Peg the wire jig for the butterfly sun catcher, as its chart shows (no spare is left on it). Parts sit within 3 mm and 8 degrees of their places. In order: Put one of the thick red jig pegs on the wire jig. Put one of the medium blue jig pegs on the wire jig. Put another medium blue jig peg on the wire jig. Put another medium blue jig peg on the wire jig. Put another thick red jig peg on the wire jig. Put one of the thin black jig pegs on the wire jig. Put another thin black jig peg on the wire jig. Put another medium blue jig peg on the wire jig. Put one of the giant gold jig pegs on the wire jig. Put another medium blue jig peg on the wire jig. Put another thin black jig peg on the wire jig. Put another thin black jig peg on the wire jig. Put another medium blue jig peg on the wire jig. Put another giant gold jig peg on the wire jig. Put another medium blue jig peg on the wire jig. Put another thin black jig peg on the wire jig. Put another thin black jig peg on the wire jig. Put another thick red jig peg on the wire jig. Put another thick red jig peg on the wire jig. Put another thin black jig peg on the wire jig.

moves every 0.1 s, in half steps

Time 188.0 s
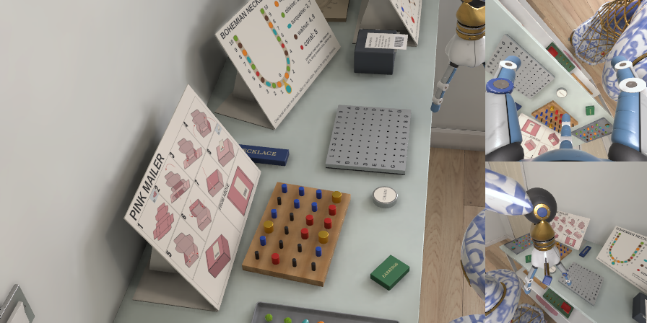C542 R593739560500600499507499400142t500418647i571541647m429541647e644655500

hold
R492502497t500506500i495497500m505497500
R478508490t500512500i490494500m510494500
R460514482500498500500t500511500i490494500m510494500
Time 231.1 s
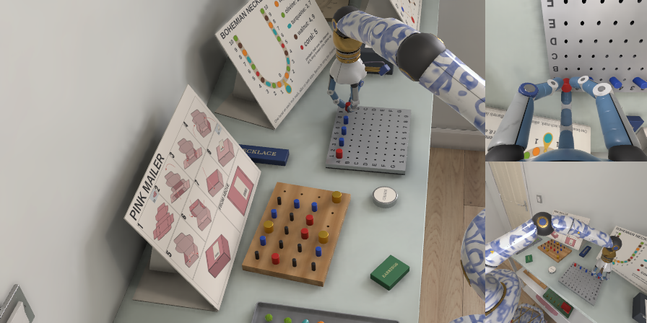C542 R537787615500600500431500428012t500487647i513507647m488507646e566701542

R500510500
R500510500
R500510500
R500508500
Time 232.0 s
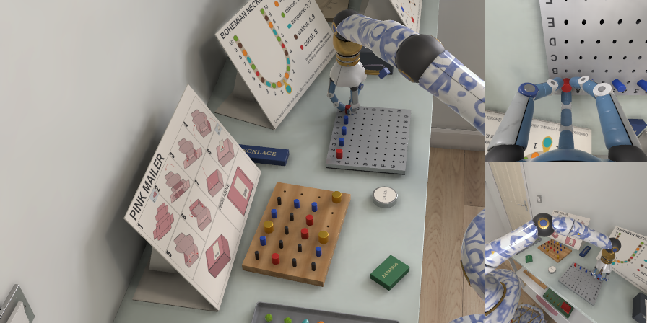C542 R537789615500600500431500428013t500486647i513508647m488508646e566702542

Rt500498500i502501500m499501500
Rt500498499m498501499
R500498500t500497500i502501500m498502500
R500490500t500494499i505503499m494503500
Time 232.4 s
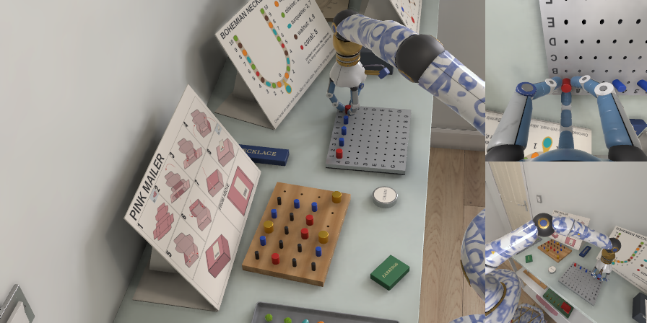C542 R537789615500600500431500428018t500483647i515509647m486509646e566702542

R500482500m496502501
R500468497
R496456493t500499500i501500500
R482454471
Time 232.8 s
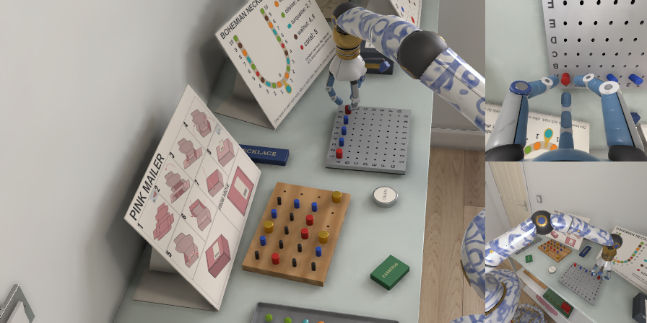C542 R537782614500600500431500428028t500478646i519511647m482511647e567699541

R466464444e484468452
R453480424e478470439
R447492413e480474435
R446498409e481478437
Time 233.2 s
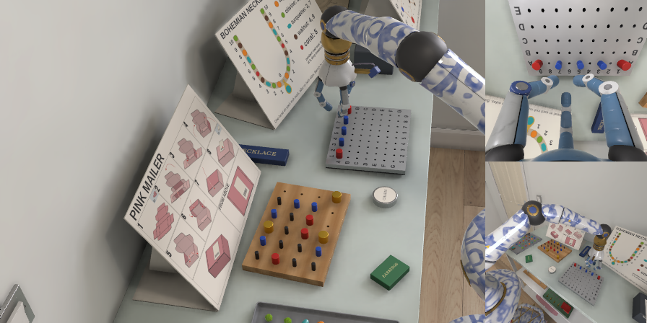C542 R528777599500600500431500428027t500478646i519511647m482511647e563692528

R446500409499500501500e482480438
R444500410
R445500412
R445498412
